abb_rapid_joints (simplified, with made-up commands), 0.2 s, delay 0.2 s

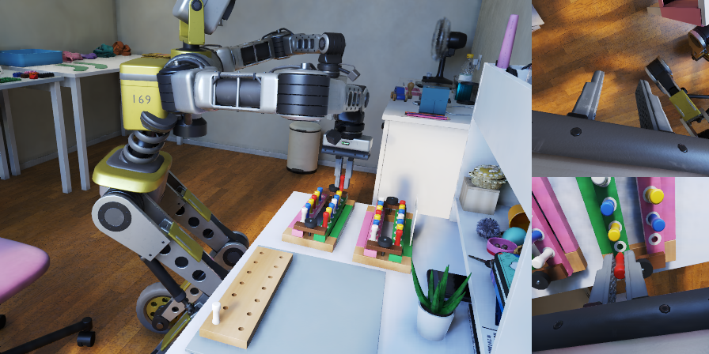R joints 98 41 -103 105 -86 81 -4, 431 -155 79, 0 0 -100, -92 38 0, 11. L joints 105 37 -92 104 104 -94 -168, 418 127 182, 0 0 -100, -83 -56 0, 39. Torso joints 227. Base. Camera 199 -1128 448, 4 94 -35, 100 -2 5
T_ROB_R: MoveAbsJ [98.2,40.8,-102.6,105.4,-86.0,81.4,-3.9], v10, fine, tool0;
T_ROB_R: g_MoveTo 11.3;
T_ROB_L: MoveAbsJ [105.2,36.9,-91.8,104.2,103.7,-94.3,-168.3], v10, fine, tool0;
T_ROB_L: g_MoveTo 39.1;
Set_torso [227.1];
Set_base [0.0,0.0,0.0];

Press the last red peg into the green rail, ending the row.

T_ROB_R: MoveAbsJ [97.4,40.9,-103.0,105.4,-86.8,80.6,-4.0], v20, fine, tool0;
T_ROB_R: g_MoveTo 0.3;
